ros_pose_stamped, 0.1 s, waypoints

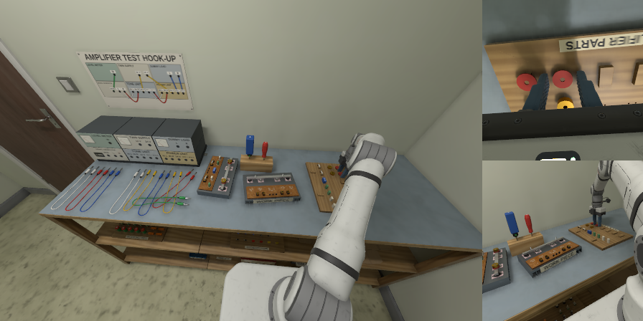R 680 -365 31, 0 0 -100, -100 0 0, 38. Base. Camera 6 157 717, 73 6 -68, 9 -100 0
pose: {position: {x: 0.6796, y: -0.3652, z: 0.0313}, orientation: {x: 0.706, y: -0.708, z: -0.001, w: 0.000}}
gripper: {position: 0.0383}
base: {forward: 0.0000, left: 0.0000, turn_left: 0.000}

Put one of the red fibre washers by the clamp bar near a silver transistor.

pose: {position: {x: 0.6794, y: -0.3643, z: 0.0313}, orientation: {x: 0.706, y: -0.708, z: -0.004, w: 0.004}}
gripper: {position: 0.0223}
base: {forward: 0.0001, left: 0.0001, turn_left: -0.001}
